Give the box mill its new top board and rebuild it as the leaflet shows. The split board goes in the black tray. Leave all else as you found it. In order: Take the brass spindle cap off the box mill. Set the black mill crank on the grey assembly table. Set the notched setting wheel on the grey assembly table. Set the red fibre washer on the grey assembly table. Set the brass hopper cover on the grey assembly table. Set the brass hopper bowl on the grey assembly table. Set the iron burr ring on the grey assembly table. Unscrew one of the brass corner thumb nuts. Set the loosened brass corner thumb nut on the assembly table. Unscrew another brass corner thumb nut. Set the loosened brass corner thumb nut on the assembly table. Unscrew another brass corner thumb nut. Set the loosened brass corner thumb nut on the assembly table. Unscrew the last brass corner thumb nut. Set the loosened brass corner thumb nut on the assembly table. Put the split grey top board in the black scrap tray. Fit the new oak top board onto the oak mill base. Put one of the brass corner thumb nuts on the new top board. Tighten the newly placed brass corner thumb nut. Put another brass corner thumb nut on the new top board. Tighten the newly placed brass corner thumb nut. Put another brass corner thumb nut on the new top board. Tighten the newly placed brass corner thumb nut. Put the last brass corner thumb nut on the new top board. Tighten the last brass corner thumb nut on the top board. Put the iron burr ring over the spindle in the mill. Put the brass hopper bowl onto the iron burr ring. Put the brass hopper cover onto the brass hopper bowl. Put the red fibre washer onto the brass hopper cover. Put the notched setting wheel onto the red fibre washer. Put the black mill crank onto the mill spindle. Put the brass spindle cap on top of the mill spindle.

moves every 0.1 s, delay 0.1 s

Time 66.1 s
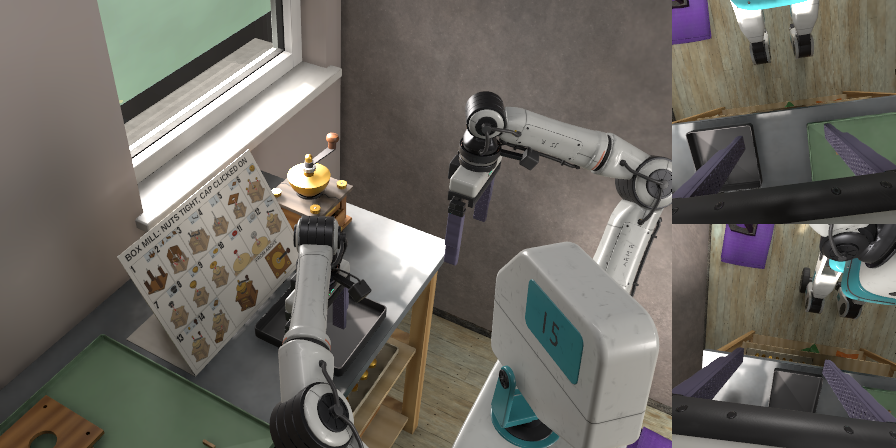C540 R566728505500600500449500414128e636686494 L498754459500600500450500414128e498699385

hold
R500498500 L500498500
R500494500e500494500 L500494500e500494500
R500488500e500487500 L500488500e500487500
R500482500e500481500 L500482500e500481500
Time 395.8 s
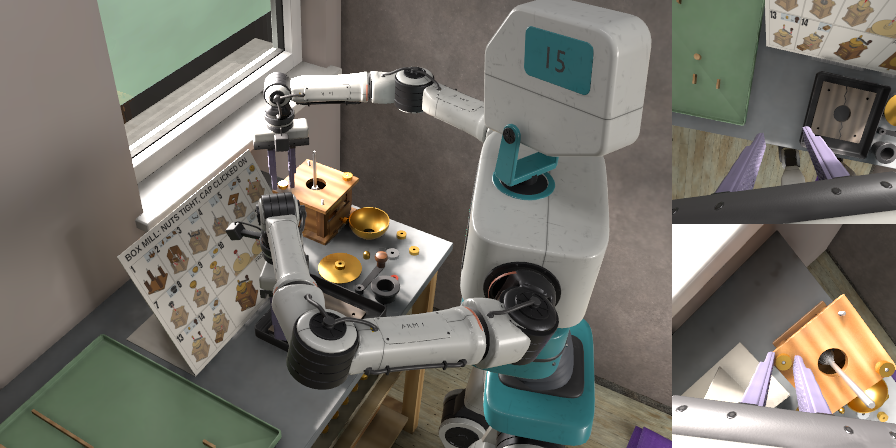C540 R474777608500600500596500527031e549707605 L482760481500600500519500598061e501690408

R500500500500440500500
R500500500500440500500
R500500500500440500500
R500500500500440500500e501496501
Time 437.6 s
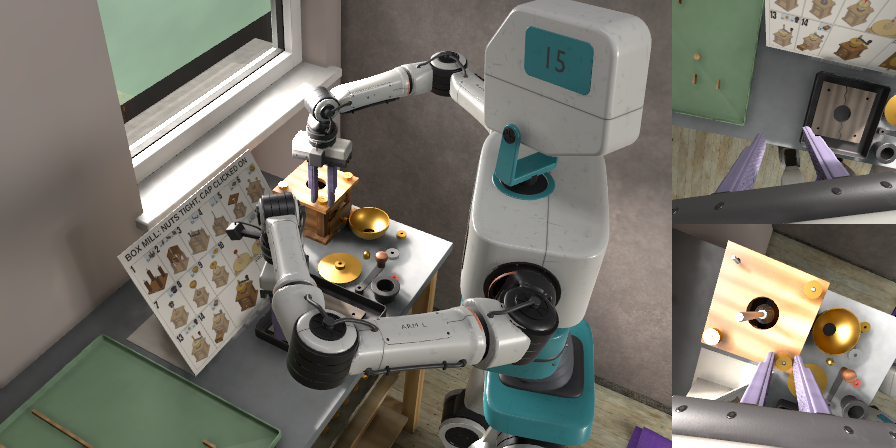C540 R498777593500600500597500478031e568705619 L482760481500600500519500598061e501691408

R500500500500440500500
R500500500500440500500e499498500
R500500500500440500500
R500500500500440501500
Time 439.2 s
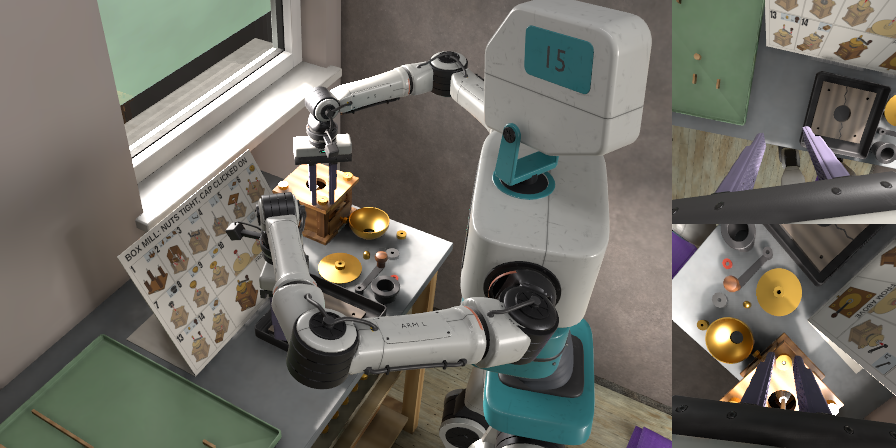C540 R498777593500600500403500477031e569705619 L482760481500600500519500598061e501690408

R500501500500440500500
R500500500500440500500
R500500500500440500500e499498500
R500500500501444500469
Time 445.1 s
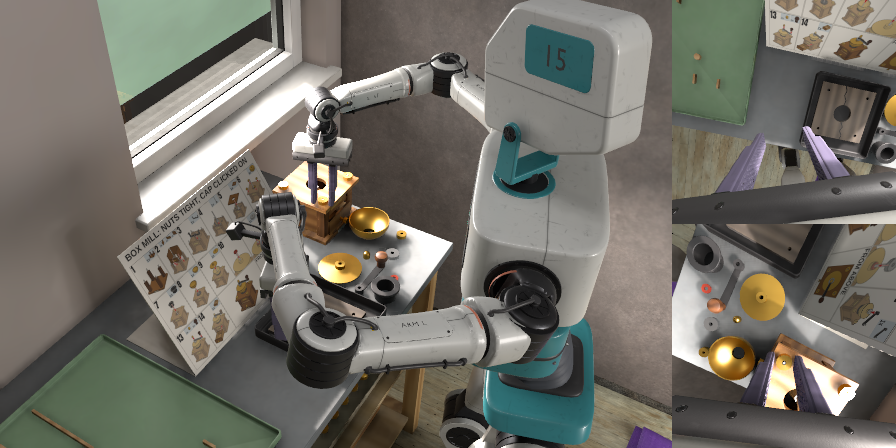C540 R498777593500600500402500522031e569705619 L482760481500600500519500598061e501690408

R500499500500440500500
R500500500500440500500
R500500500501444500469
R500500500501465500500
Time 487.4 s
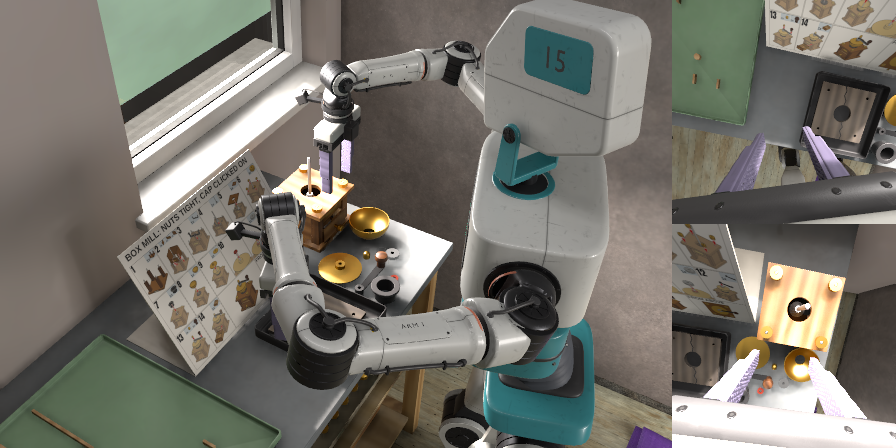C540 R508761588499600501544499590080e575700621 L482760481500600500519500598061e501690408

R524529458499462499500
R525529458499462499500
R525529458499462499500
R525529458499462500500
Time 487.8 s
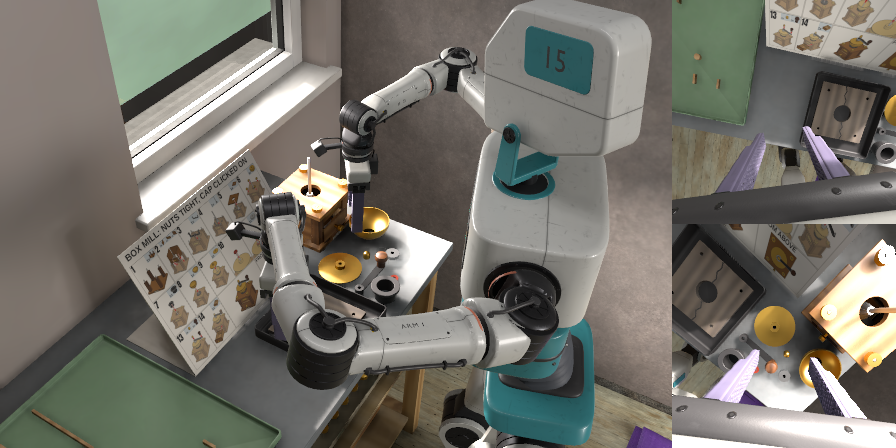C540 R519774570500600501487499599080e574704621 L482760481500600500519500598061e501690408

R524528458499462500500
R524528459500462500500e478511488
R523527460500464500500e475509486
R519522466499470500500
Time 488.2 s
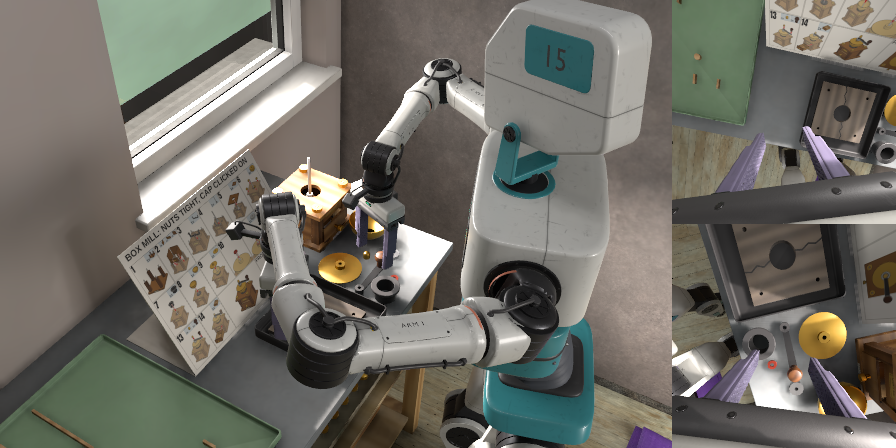C540 R528784554500600501440499580080e566709618 L482760481500600500519500598061e501690408

R515516476499478499500
R508508487499488499500
hold
R500501500500500500500
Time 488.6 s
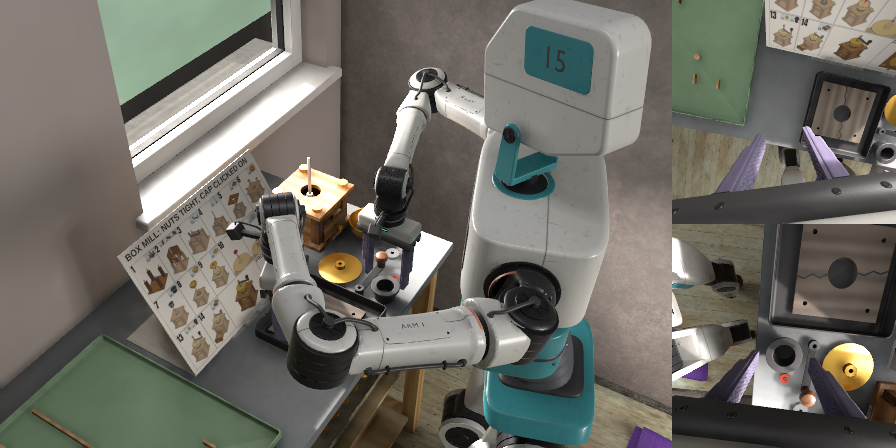C540 R534792543500600500416500555080e559712613 L482760481500600500519500598061e501690408

hold
R500500500
hold
R500501500
R500506500
R500512500
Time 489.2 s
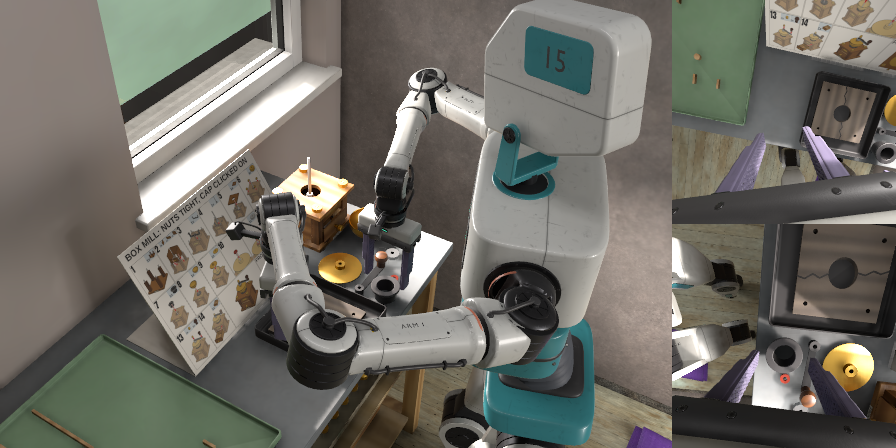C540 R534792543500600500416500555080e558713613 L482760481500600500519500598061e501690408

R500515500
R500514500
R500508501
hold
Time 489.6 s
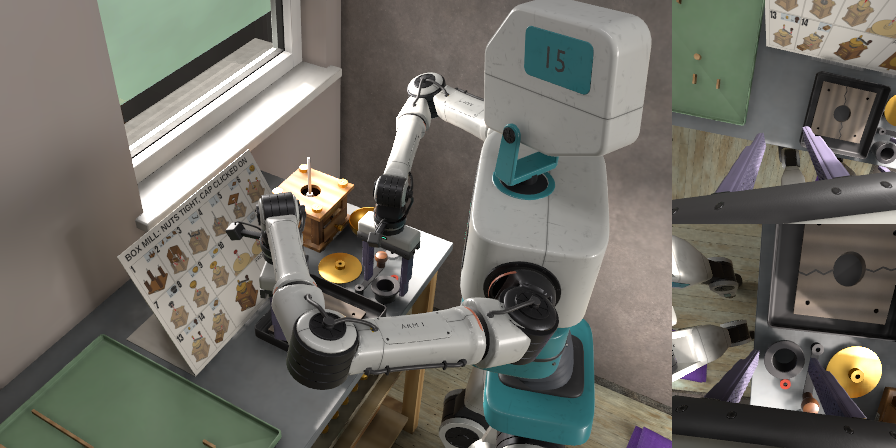C540 R534797543501600500416500555080e558716612 L482760481500600500519500598061e501690408

R500500500
R500500500500500500460
R500500500500500500460
R500500500500500500460
R500500500500500500460
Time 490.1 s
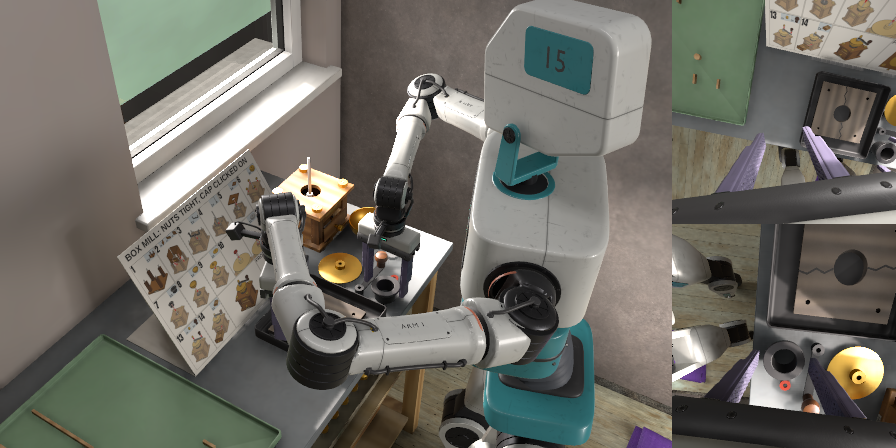C540 R534798543500600500416500555072e559716612 L482760481500600500519500598061e501690408

R500500500500500500490
R500500500500500500490
R500500500500500500490
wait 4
R498483503
R495465507
R489456515
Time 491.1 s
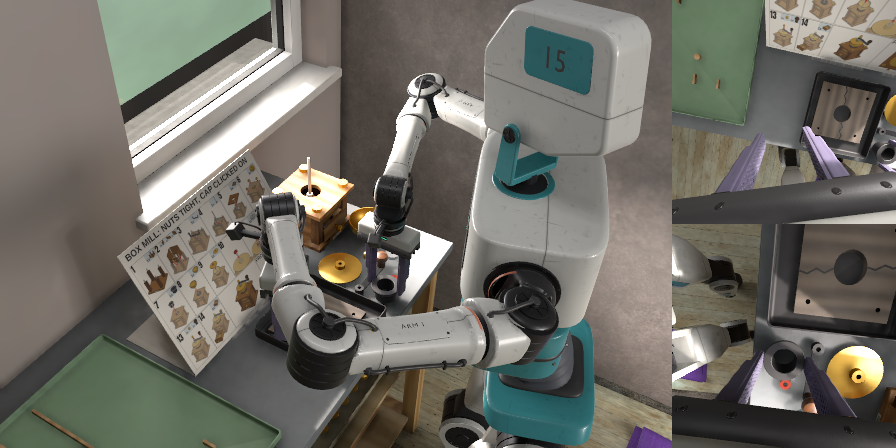C540 R534798543501600500416500555065e559715613 L482760481500600500519500598061e501690408

R484455523
R478458530
R475464535
R474468538
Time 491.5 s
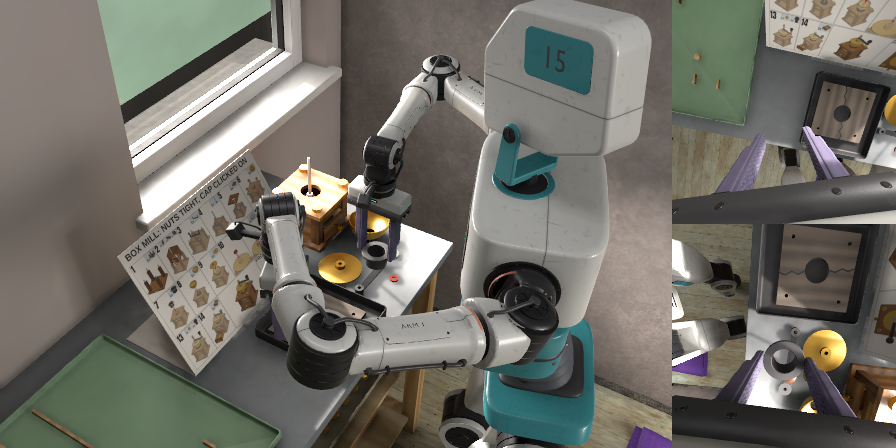C540 R527777553501600500416500555065e565705617 L482760481500600500519500598061e501690408

R473470539500500501500e513487505
R473471539e511486504
R473472539
R473472539
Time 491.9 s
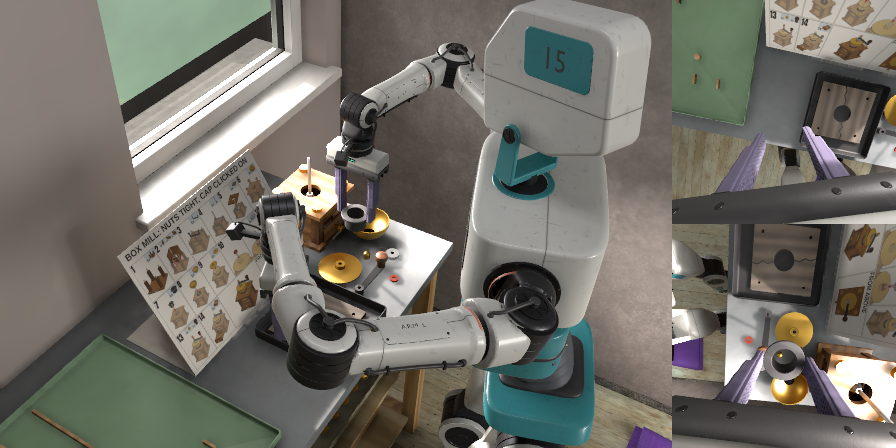C540 R516764570500600499416501555065e572700620 L482760481500600500519500598061e501691408

R473471539
R473471539
R472471539
R472473540
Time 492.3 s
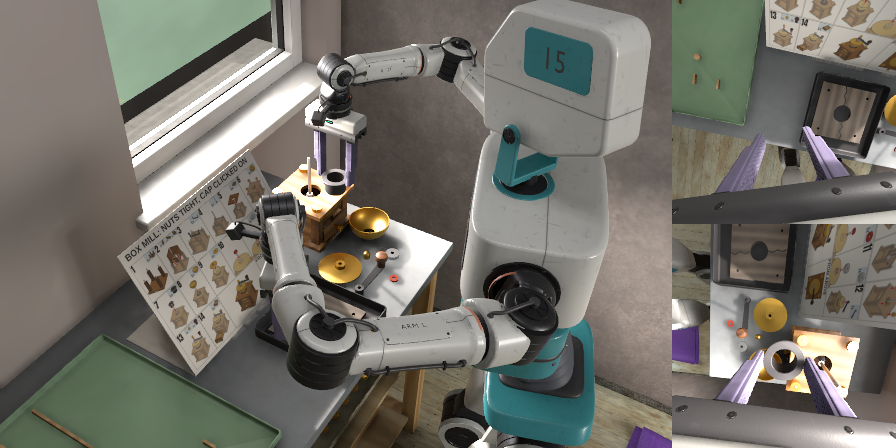C540 R504752587500600499416501555065e571696619 L482760481500600500519500598061e501691408

R473475539
R478484532
R483493523
R491499513
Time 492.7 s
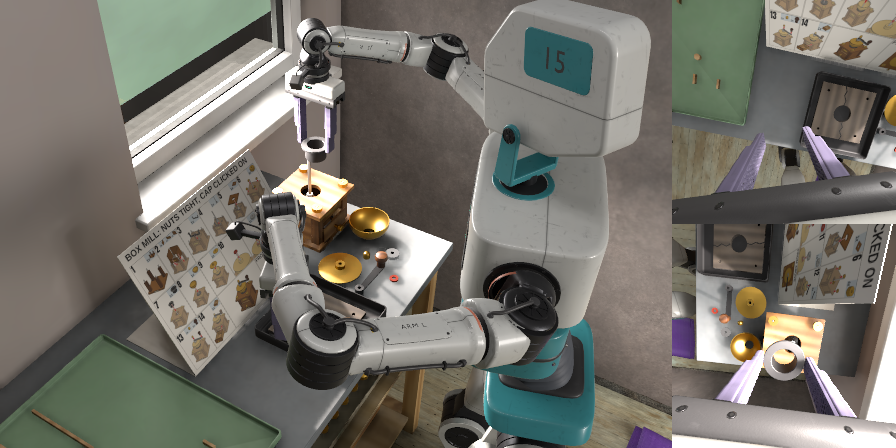C540 R493742603500600499416501555065e565693616 L482760481500600500519500598061e501691408

hold
hold
hold
hold
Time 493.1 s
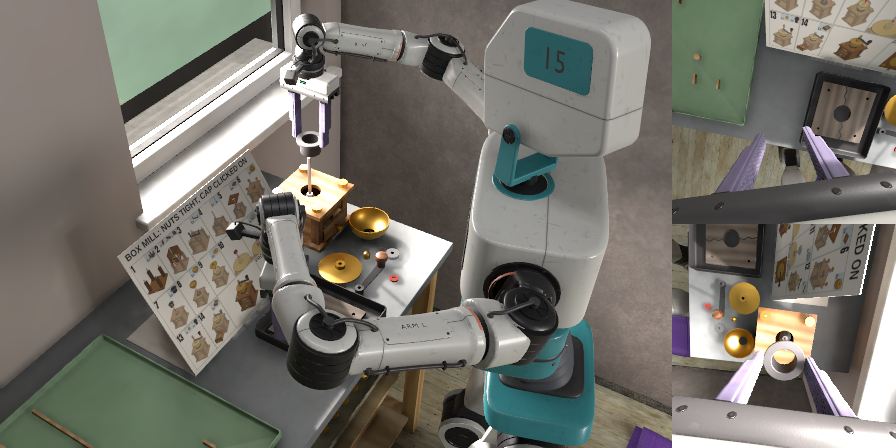C540 R491742606500600500416500555065e564693615 L482760481500600500519500598061e501691408

R499516499
R498534498
R499547499
R500549500
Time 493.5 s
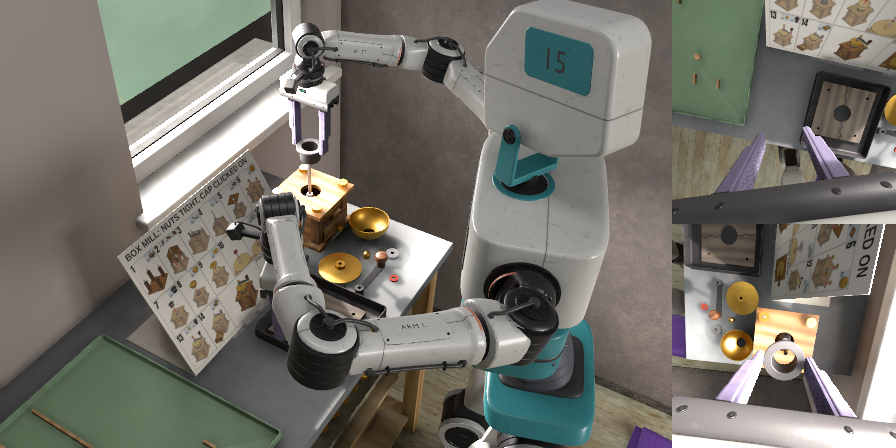C540 R491749606500600500416500555065e564696616 L482760481500600500519500598061e501691408

R500542500
R500530500e500507501
R500517500
R500508500
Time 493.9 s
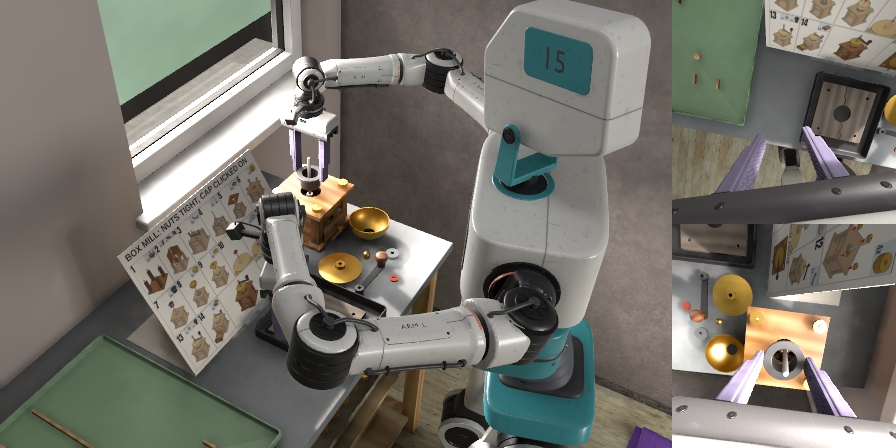C540 R491767606500600500416500555065e565702617 L482760481500600500519500598061e501691408

R500504500
R500504500
R500505500
R500505500
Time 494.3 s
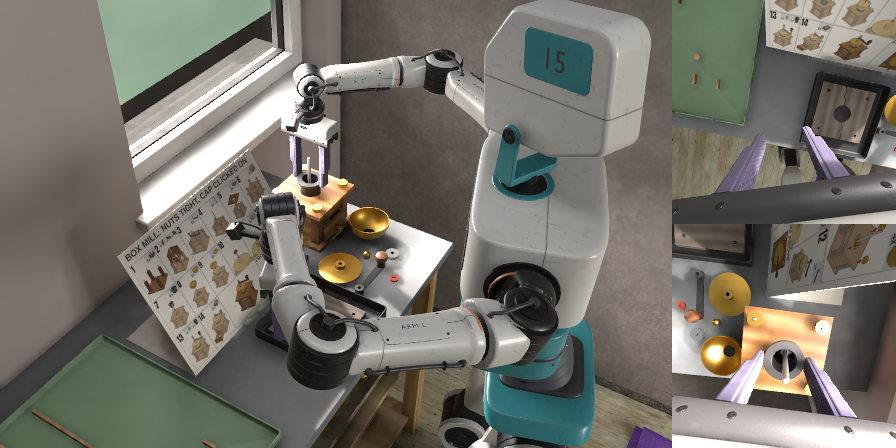C540 R491770606500600500416500555065e565703617 L482760481500600500519500598061e501691408

hold
hold
hold
hold
R500507500
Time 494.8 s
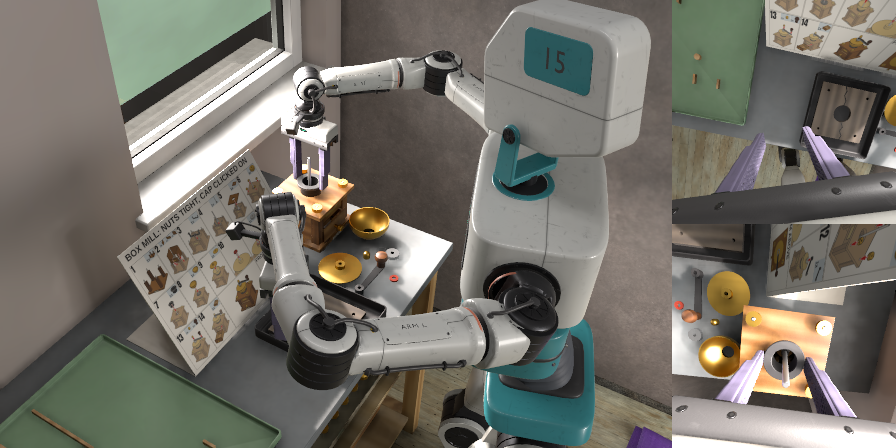C540 R491772606500600500416500555065e565704617 L482760481500600500519500598061e501691408

R500514500
R500514500
R500510500
hold
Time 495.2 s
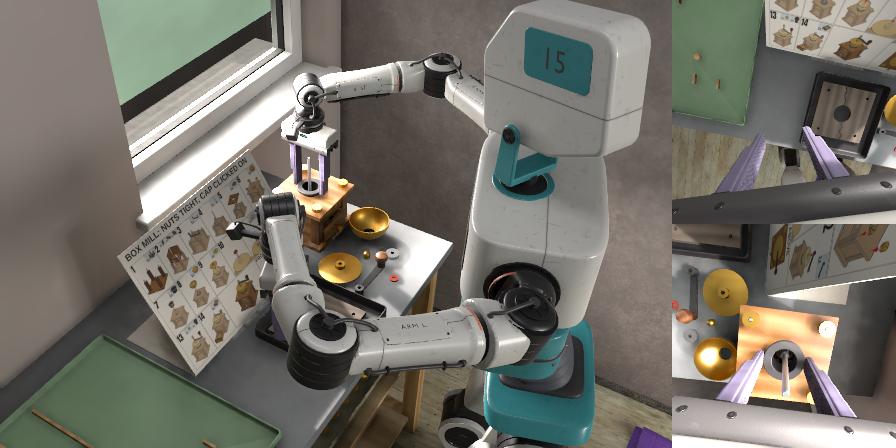C540 R491777606500600500416500555065e565705617 L482760481500600500519500598061e501691408

hold
hold
R501500500500500500515
hold
hold
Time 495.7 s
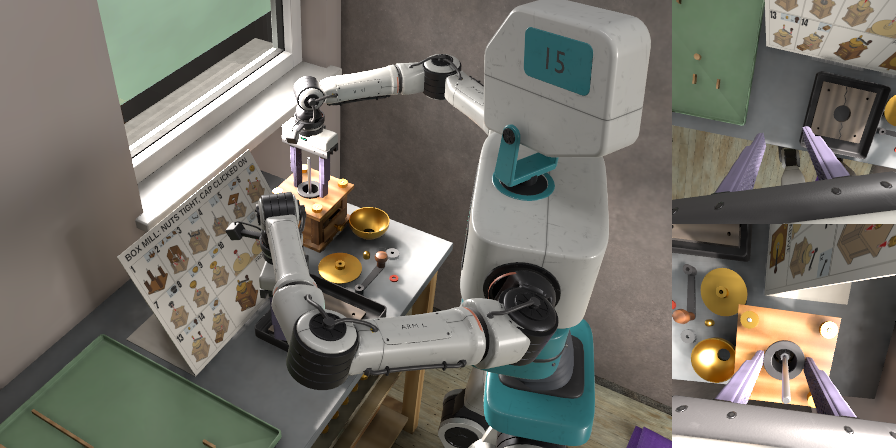C540 R491778606500600500416500555065e565706617 L482760481500600500519500598061e501691408

R500500500
hold
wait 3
R502482499500505500500
R506464498500511500536
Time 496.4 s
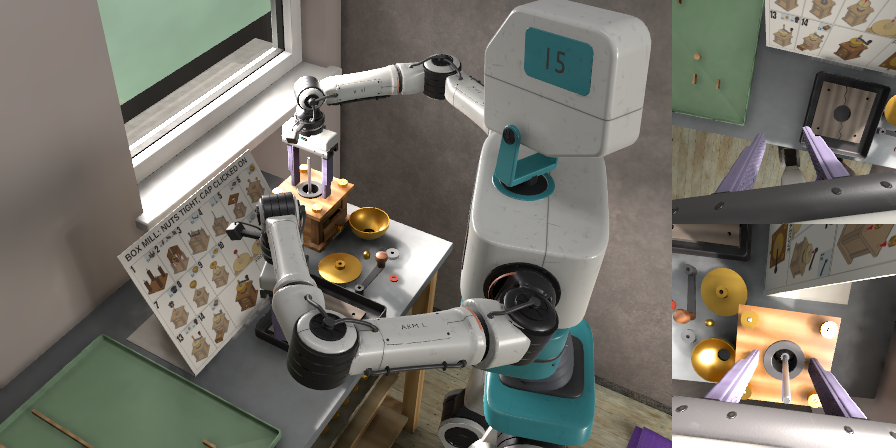C540 R491778606500600500416500555080e565706617 L482760481500600500519500598061e501691408

R517456495500515500500
R529459493500517500500
R540470490500517500500
R549484487499517499500
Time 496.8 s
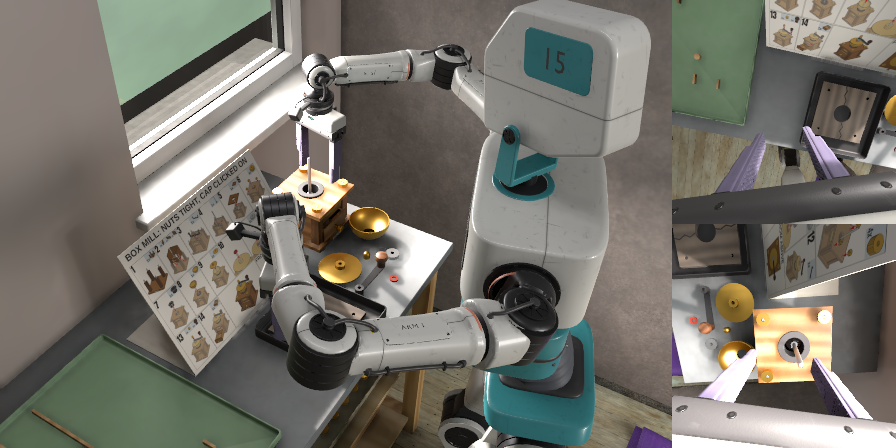C540 R498761604499600500429499571099e571700620 L482760481500600500519500598061e501691408

R553500486499516499500
R552512487500516499500
R543528488500517499500
R532541491499518499500
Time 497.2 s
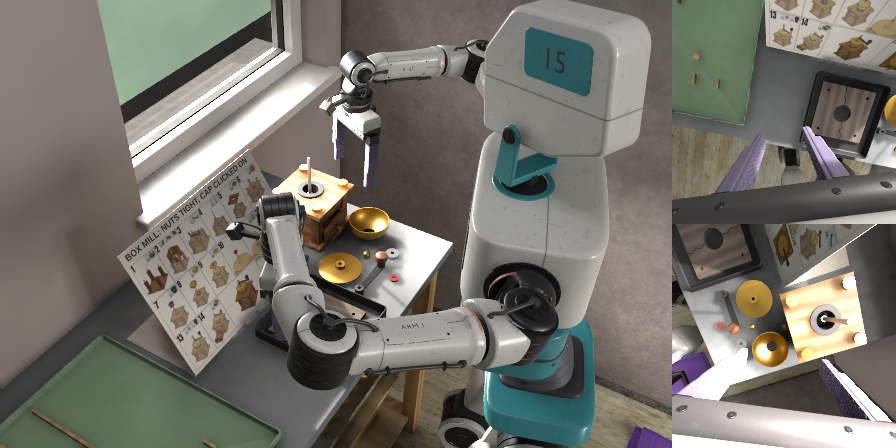C540 R519759598499600501449499586116e589702625 L482760481500600500519500598061e501691408

R518550495499518499500e515508501
R505552499499516499500
R498545500499511499500
R496534501500508500500
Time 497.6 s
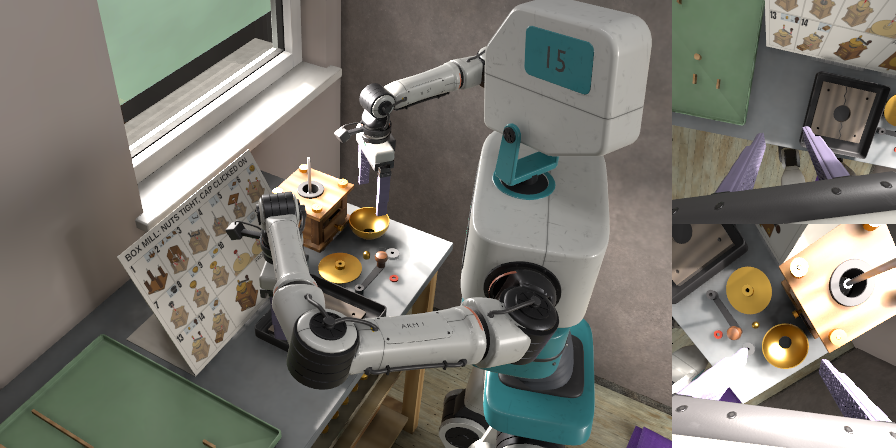C540 R528779596500600500473500596116e596706626 L482760481500600500519500598061e501690408

R497517501
R499505500
hold
hold
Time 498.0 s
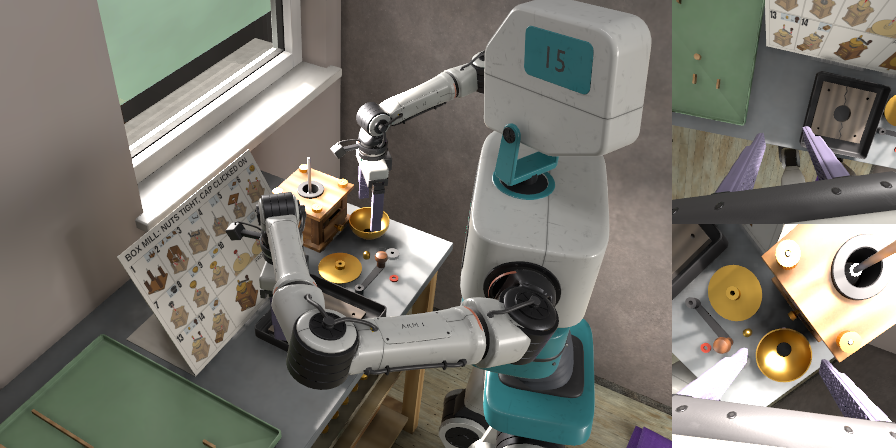C540 R527788596500600500480500598116e594708626 L482760481500600500519500598061e501690408

R500506500
R500513500
R500515500
R500513501
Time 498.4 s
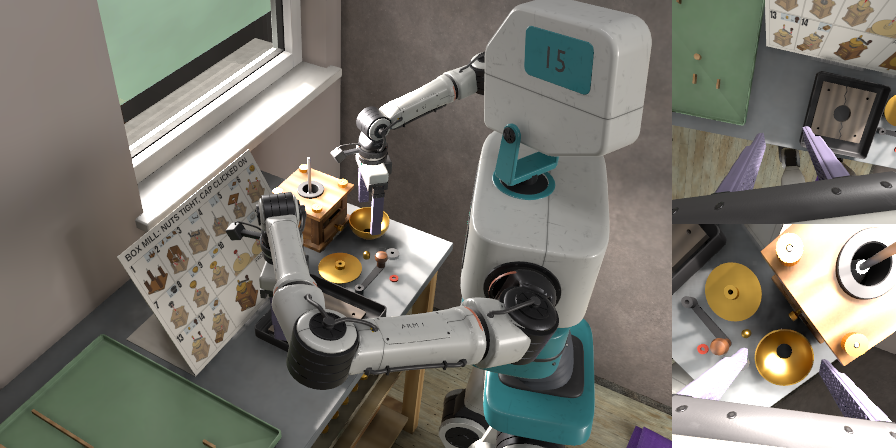C540 R527792596500600500480500598116e594709626 L482760481500600500519500598061e501690408

R500512500
R500510500
R500506500
hold
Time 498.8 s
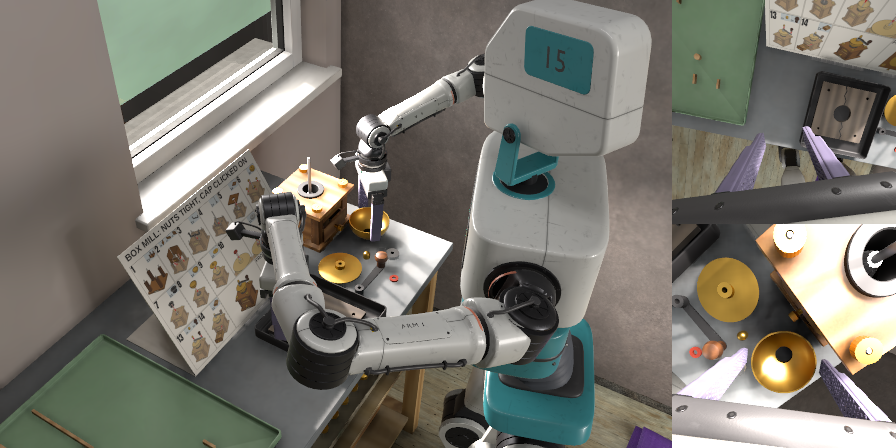C540 R527797596500600500480500598116e593710626 L482760481500600500519500598061e501690408

hold
R500500500500500500477
hold
hold
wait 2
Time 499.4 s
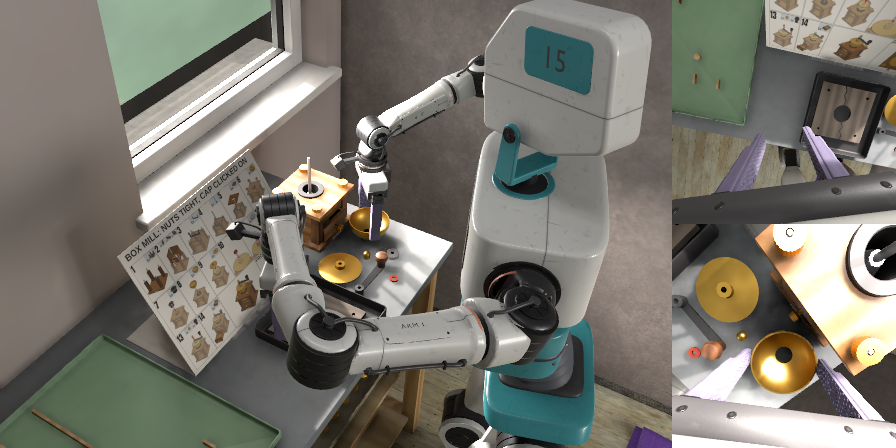C540 R527797596500600500480500598097e593710626 L482760481500600500519500598061e501690408

hold
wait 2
R500482500500495500500
R500463500500490500500
R499449500500487500500
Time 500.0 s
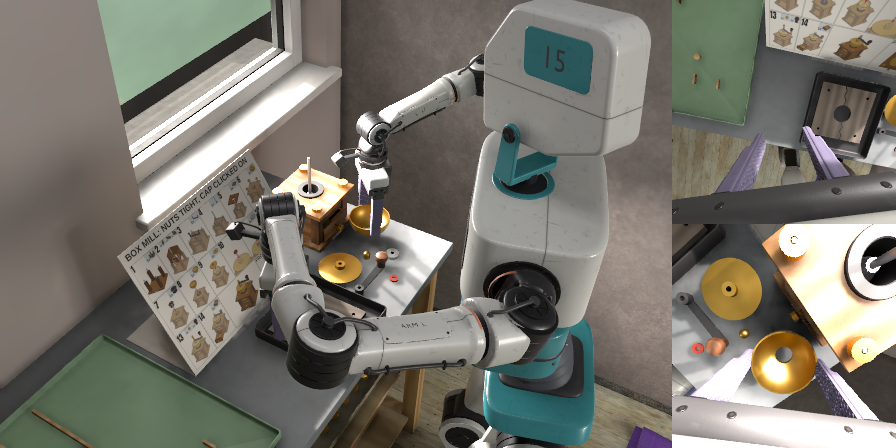C540 R527792596500600500475500597097e594709626 L482760481500600500519500598061e501690408

R498445500500486499500
R492444502500485499500e495485499
R486446504500484500500e488484498
R477450505500483500500
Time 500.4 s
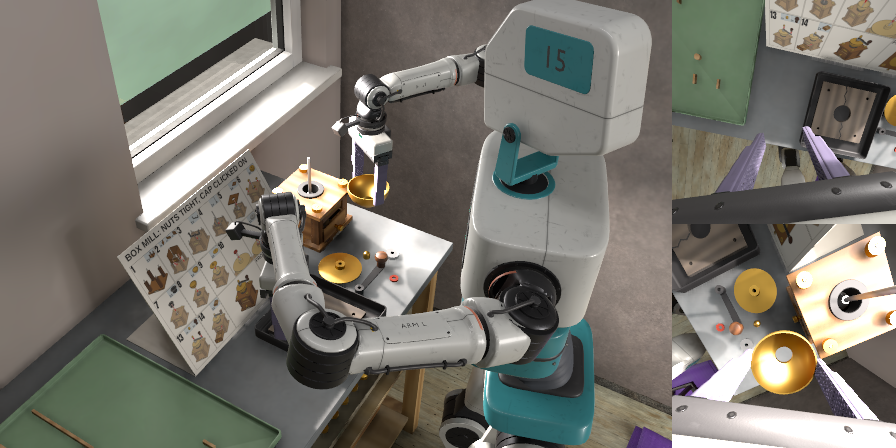C540 R524768597500600500455500589097e594704626 L482760481500600500519500598061e501690408

R470454507500483500500
R463459509500484500500
R458465511500484500500
R455470512501484500500
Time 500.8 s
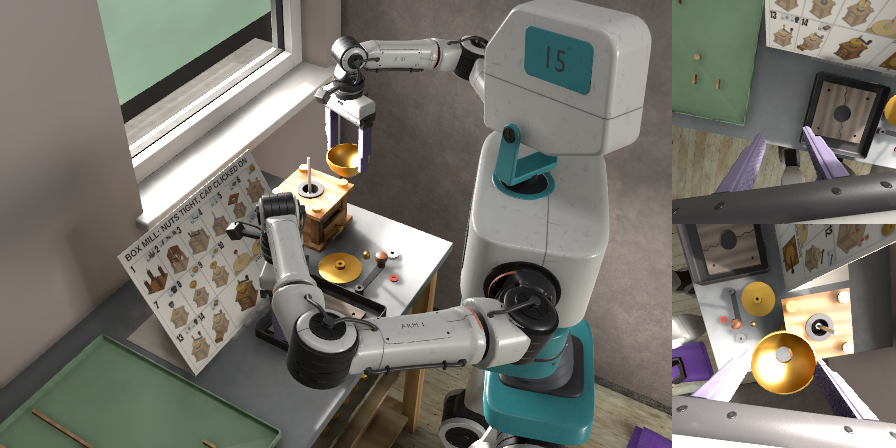C540 R511749600501600499434501575097e582698624 L482760481500600500519500598061e501690408

R454474512501485501500
R461484510501486501500
R471493507501488501500
R485499505501493501500
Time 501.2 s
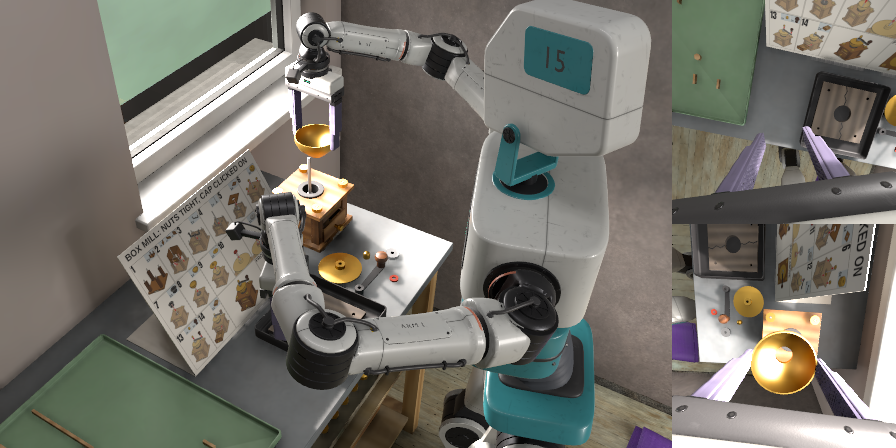C540 R493740605501600499419501558097e565693616 L482760481500600500519500598061e501690408

hold
hold
R500500500
hold
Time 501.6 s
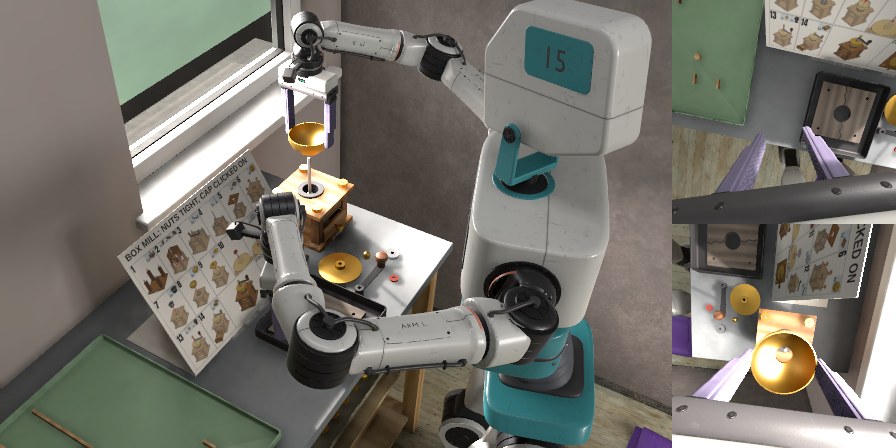C540 R490740606500600500417500555097e562692614 L482760481500600500519500598061e501690408

hold
R500516500e502503502
R500533500
R500544500
R500546500
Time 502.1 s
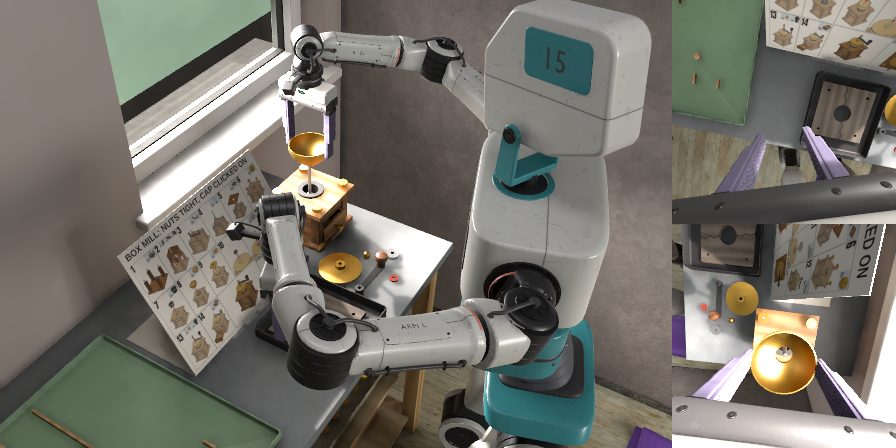C540 R490750606500600500417500555097e563695615 L482760481500600500519500598061e501691408

R500540500
R500529500
R500517500
R500509500
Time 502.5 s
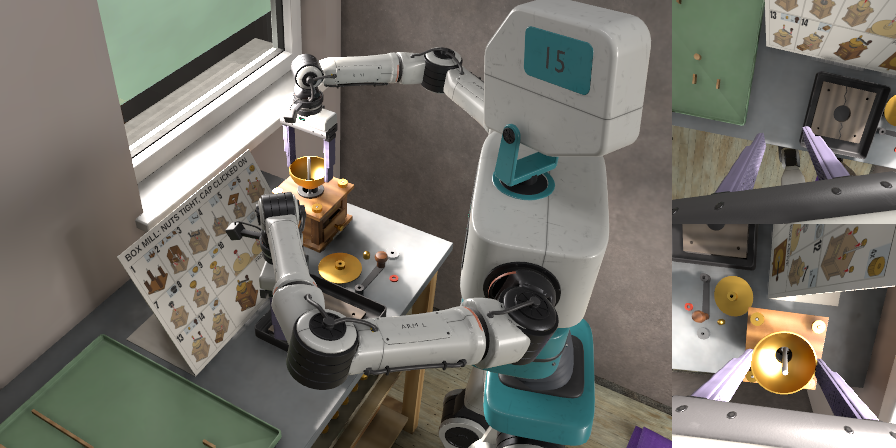C540 R490765606501600500417501555097e564702617 L482760481500600500519500598061e501691408

R500505499
R500505499
R500506500
R500505500
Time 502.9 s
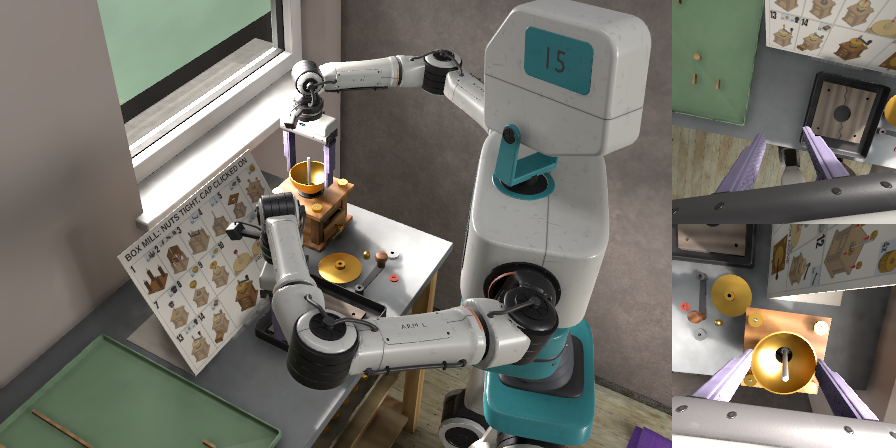C540 R490768606500600500417500555097e564703617 L482760481500600500519500598061e501691408

R500503500
hold
hold
R500500500500500500519
hold
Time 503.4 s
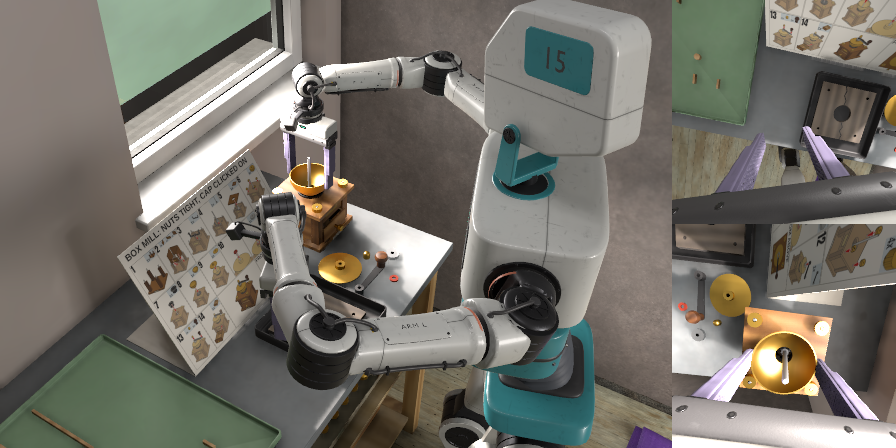C540 R490769606500600500417500555097e564704617 L482760481500600500519500598061e501691408

hold
hold
hold
hold
R500484500
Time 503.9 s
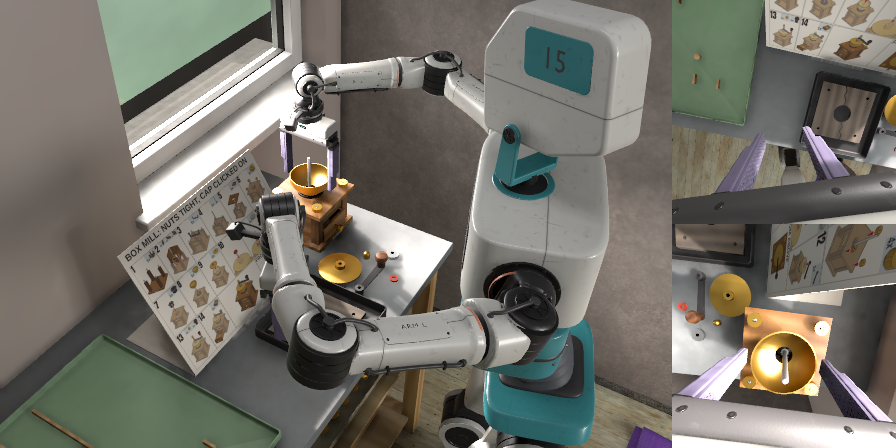C540 R490769606500600500417500555116e564704617 L482760481500600500519500598061e501691408

R500466500
R500453499
R502452495500502500460
R509464481500511500460e502483499
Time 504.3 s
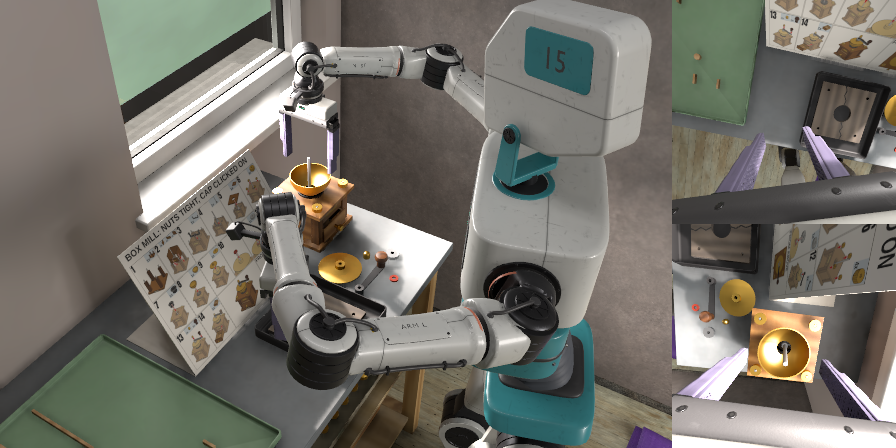C540 R490754605500600500417500555116e564699616 L482760481500600500519500598061e501691408

R517480465500520500460
R521493456500525499460
R521500452500526499460
R522505451500527500464
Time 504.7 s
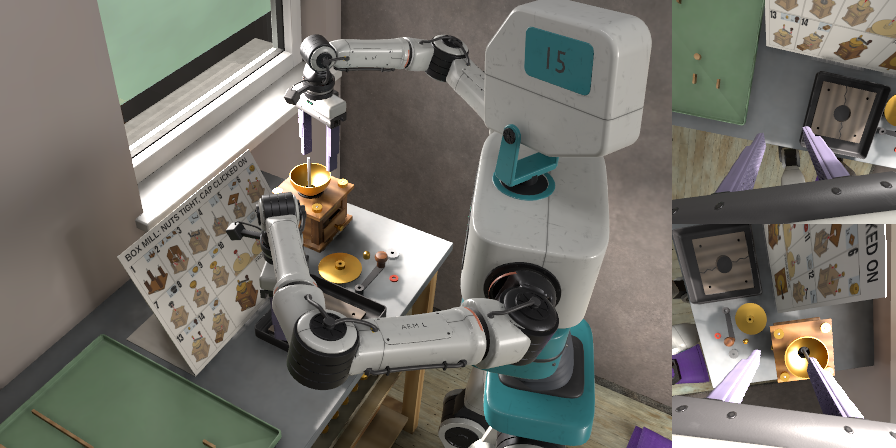C540 R497746590500600500437500578076e566694617 L482760481500600500519500598061e501691408

R522507452499527500500
R520517455499525500500
R517529461499521499500
R511541475499514499500e495511499
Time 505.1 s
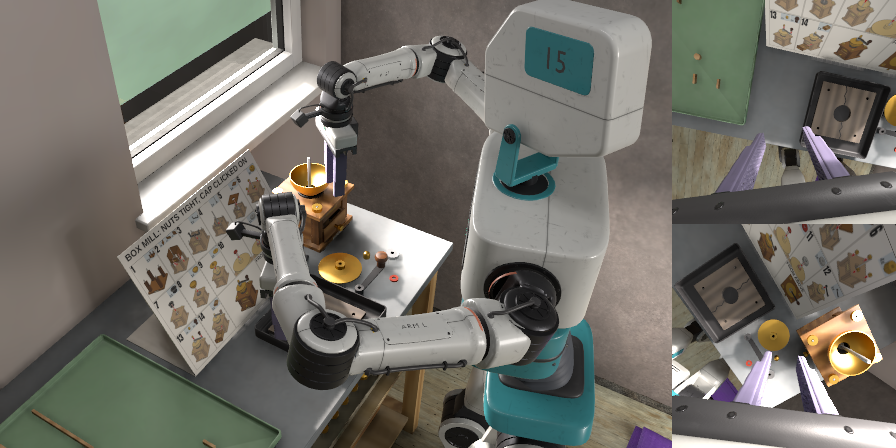C540 R506752570499600501470499595040e565695616 L482760481500600500519500598061e501691408

R505548488499507500500e497515500
R502552496499503500500e500519502
R501554499
R500553500
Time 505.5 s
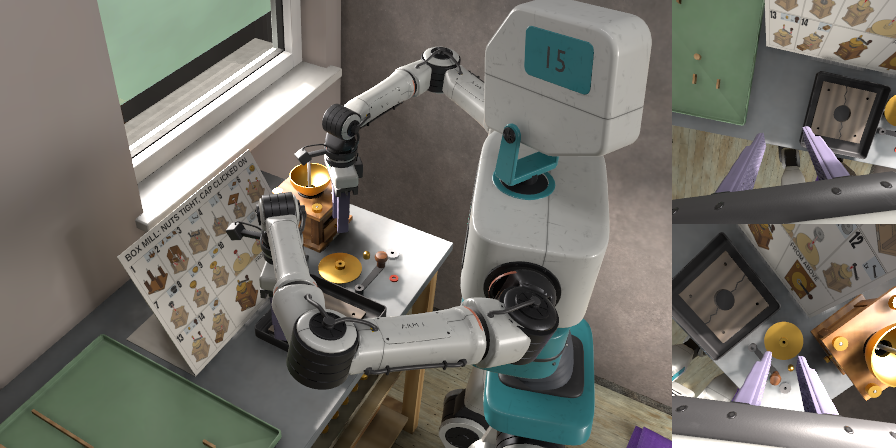C540 R509773565500600500480500598040e563701616 L482760481500600500519500598061e501690408

R499550500
R500541500
R500530500
R500516500
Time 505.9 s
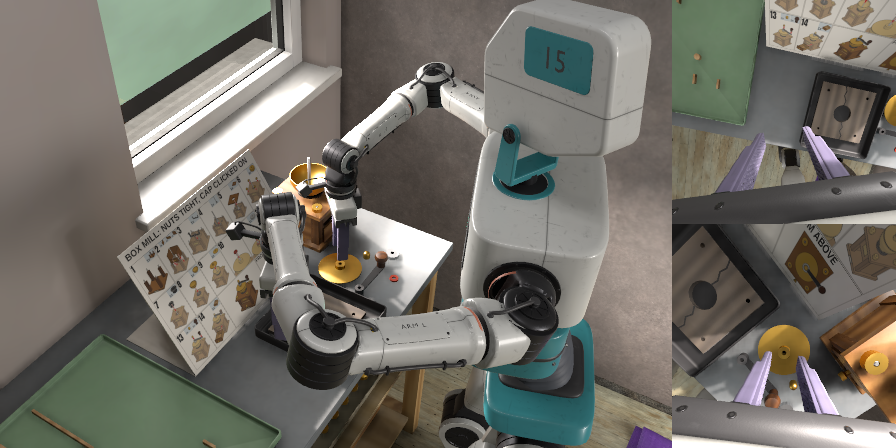C540 R509791565501600500480500598040e562710615 L482760481500600500519500598061e501691408

hold
hold
hold
hold
R499507500
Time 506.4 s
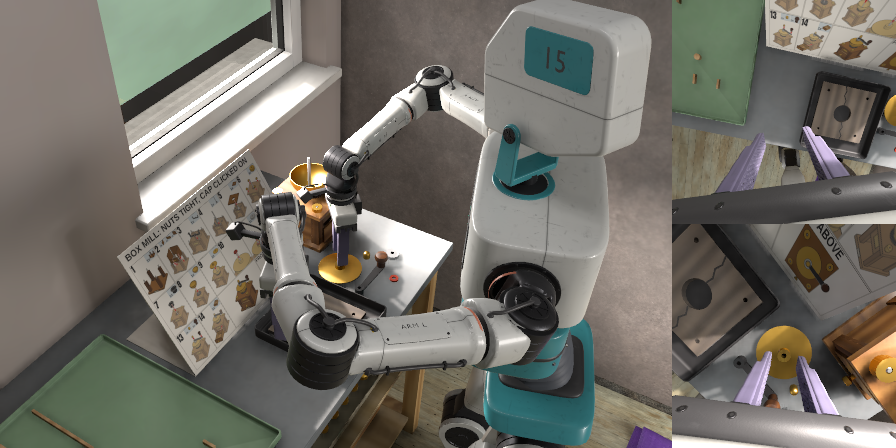C540 R509795565500600500480500598040e562712615 L482760481500600500519500598061e501691408

R499513500
R500514500
R500511500
R500510500
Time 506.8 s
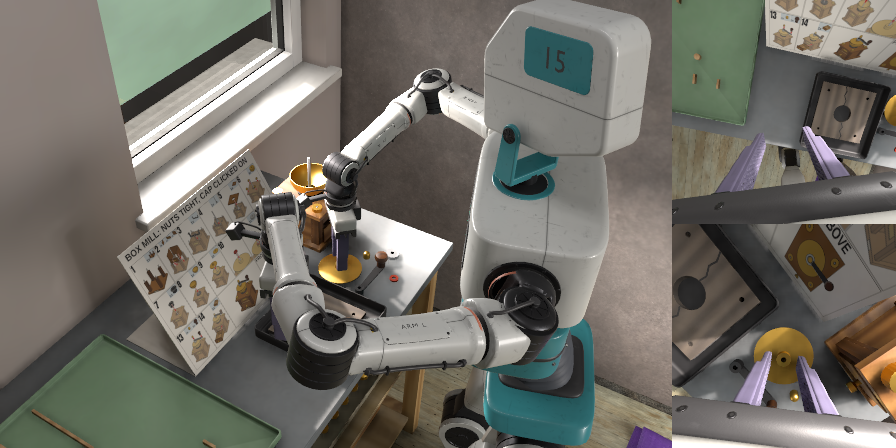C540 R508800565500600500480500598040e562714615 L482760481500600500519500598061e501691408

R500509500
R500505500
R500502500
hold
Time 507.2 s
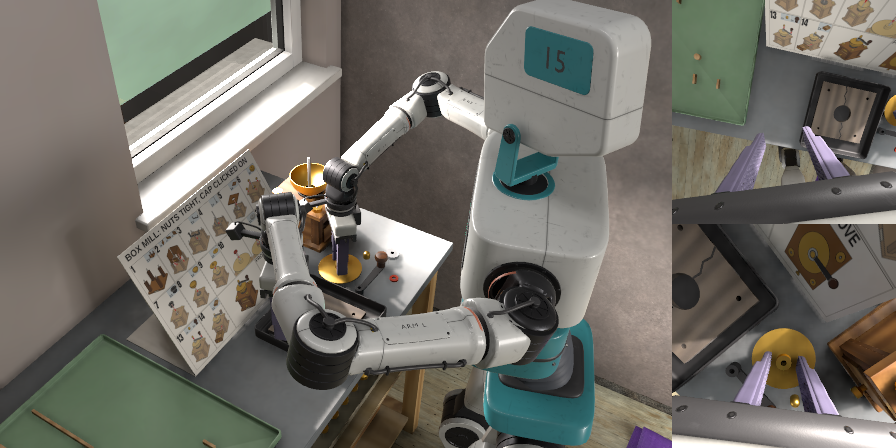C540 R508803565500600500480500598040e561716614 L482760481500600500519500598061e501691408

R500500500500500500460
hold
hold
hold
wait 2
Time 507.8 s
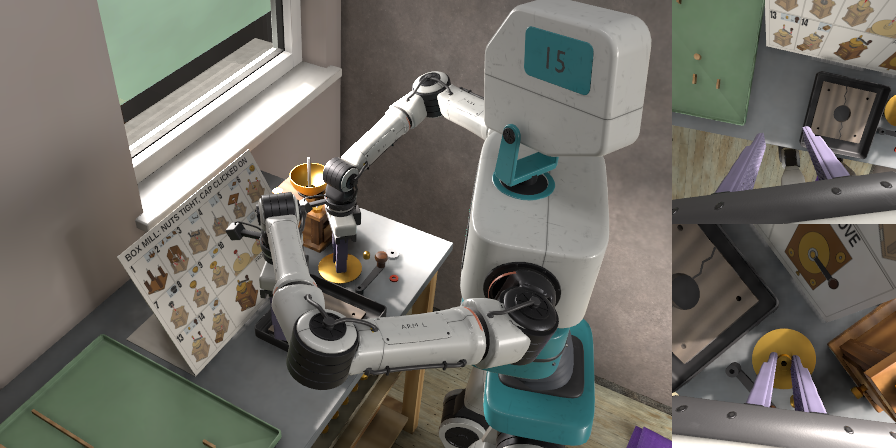C540 R508803565500600500480500598023e561716614 L482760481500600500519500598061e501691408

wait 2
R500484500500497500500
R500467500500493500500e503482504
R500455500500490500500
R500451500500489500500
